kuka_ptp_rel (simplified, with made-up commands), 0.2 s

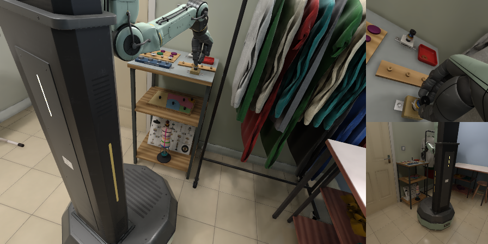R joints 9 -8 118 6 -73 -10, 512 -26 887, 0 0 -100, 100 2 0, 12, tips 16 39 148, 31 69 149, 9 70 150, -14 51 68. Torso joints 732. Base. Camera -347 -454 1209, 71 37 -60, 54 -83 13

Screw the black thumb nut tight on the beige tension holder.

PTP_REL {A1 -4.81, A2 -0.50, A3 0.37, A4 -10.66, A5 -0.06, A6 16.80}
GRIP(0.0)
SET_thumb({thumb_x -0.1, thumb_y -4.6, thumb_z 1.6})
SET_index({index_x 0.2, index_y 2.6, index_z 1.4})
SET_middle({middle_x -0.2, middle_y 2.3, middle_z 1.7})
SET_ring({ring_x 0.0, ring_y 0.9, ring_z -0.3})
